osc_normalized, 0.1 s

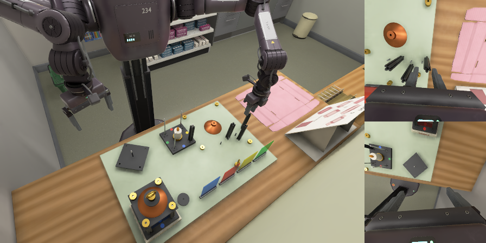R 402 -247 323, 0 0 -100, 41 -91 0, 110. L 475 415 151, 0 0 -100, -14 99 0, 34. Base. Camera 880 -174 818, -55 30 -78, 41 91 6

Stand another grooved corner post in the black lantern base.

[0.000, 0.000, 0.000, 0.000, 0.000, 0.000, -1.00, -0.001, 0.008, -0.010, 0.005, -0.011, 0.136, 0.38, 0.000, 0.000, 0.000]
